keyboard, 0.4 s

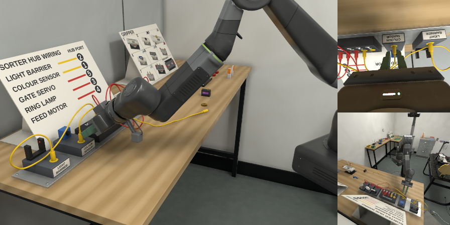R -232 389 782, -72 61 32, -39 1 -92, 18. Base. Camera 465, 0 39 92, 100 0 0

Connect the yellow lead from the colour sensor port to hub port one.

> d45 r62 w13 i12 e1 l7 z10
